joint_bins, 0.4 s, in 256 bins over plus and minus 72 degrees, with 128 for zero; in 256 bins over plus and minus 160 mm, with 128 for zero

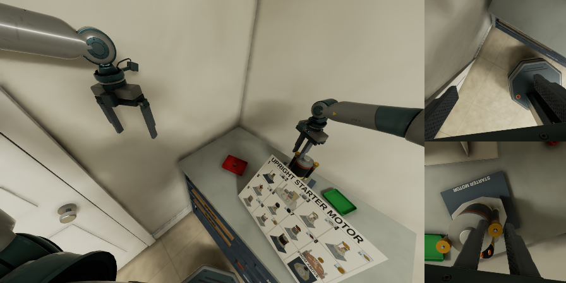R joints 97 36 -114 73 -79 72 99, 723 -312 1064, 0 0 -100, 90 43 0, 32. L joints -23 128 27 121 120 -72 42, 469 371 1290, 0 0 -100, 0 -100 0, 128. Torso joints 878. Base. Camera 138 18 1609, 72 16 -68, 21 -98 0

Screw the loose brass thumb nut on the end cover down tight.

126 128 131 128 126 130 43 64 128 128 128 128 128 128 128 255 127 128 128 128
